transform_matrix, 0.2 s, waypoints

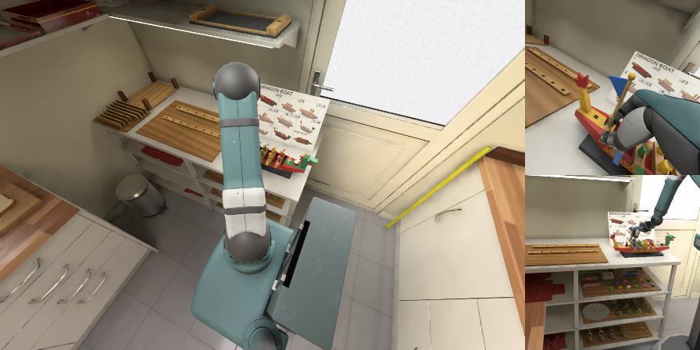R 349 -460 951, 36 -8 -93, 13 -98 14, 3, tips 15 34 124, 16 58 126, 7 45 62. Base. Head -65 55. Camera -30 107 1671, 24 -52 -82, -91 -42 0
matrix: 0.925 0.135 0.355 0.349 0.174 -0.981 -0.081 -0.460 0.338 0.136 -0.931 0.951; gripper: 0.003; thumb: 0.015 0.034 0.124; index: 0.016 0.058 0.126; middle: 0.007 0.045 0.062
base: 0.000 0.000 0.000
head: -1.134 0.961

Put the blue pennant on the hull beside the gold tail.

matrix: 0.926 0.130 0.355 0.371 0.170 -0.982 -0.083 -0.490 0.338 0.137 -0.931 0.948; gripper: 0.001; thumb: 0.016 0.043 0.122; index: 0.018 0.049 0.123
